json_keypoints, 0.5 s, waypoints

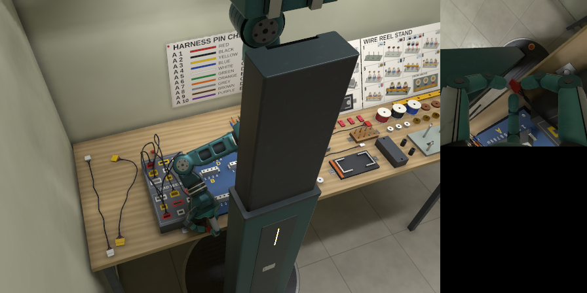R -37 162 802, -30 -8 -95, 93 19 -30, 27, tips 0 -21 137, 19 11 136, -19 11 137. Base. Camera -630 386 1924, 61 -26 -75, -38 -93 2
{"arm": {"points": [-1.4, 170.6, 915.9, -58.7, 157.2, 808.8, -15.1, 166.0, 794.5], "thumb": [0.0, -21.4, 136.5], "index": [18.9, 10.9, 136.2], "middle": [-18.8, 10.9, 136.6]}, "base": [0.0, 0.0, 0.000]}

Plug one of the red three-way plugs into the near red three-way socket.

{"arm": {"points": [-1.9, 173.7, 915.9, -46.1, 159.4, 804.8, -27.5, 163.3, 798.7], "thumb": [0.0, -11.7, 136.6], "index": [14.3, 8.7, 136.4], "middle": [-13.9, 8.0, 136.7]}}
